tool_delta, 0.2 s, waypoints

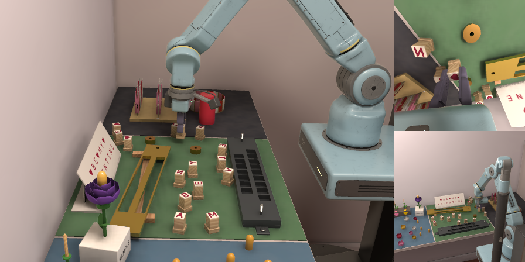R -24 487 1099, -1 100 0, -16 0 -99, 18. Camera 540, 2 41 91, 100 -4 0

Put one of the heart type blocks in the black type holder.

R514508469500500522490
